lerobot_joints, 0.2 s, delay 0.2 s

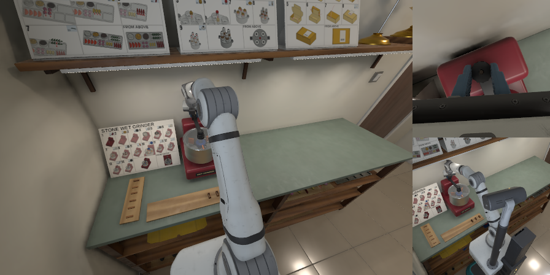R joints -2 36 73 -13 47 27, 785 -14 277, 43 -15 -89, -32 -95 0, 29. Torso joints 548. Base. Camera 8 128 731, 75 -21 -63, -27 -96 0
{"j1.pos": -1.7, "j2.pos": 36.0, "j3.pos": 72.6, "j4.pos": -12.7, "j5.pos": 46.6, "j6.pos": 26.9, "grip.pos": 26, "t1.pos": 548.2, "forward.pos": 0.0, "left.pos": 0.0, "turn_left.pos": 0.0}

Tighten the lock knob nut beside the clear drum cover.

{"j1.pos": -6.5, "j2.pos": 45.9, "j3.pos": 54.9, "j4.pos": -27.3, "j5.pos": 72.3, "j6.pos": 79.3, "grip.pos": 18, "t1.pos": 548.4, "forward.pos": 0.0, "left.pos": 0.0, "turn_left.pos": 0.0}
